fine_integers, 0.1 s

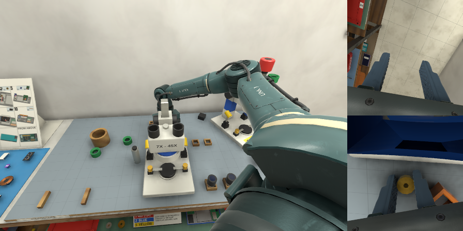R 482 -372 826, -19 7 -98, 36 93 0, 25. L 342 272 996, 1 0 -100, -87 50 -1, 47. Base. Head -42 38. Camera 94 -57 1332, 59 -53 -61, -67 -75 0
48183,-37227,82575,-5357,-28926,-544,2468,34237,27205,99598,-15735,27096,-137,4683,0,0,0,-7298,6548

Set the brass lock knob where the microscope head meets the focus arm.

48196,-37366,83175,-5371,-28890,-501,1616,34254,27201,99606,-15735,27096,-133,4683,-1,-2,-3,-7290,6547
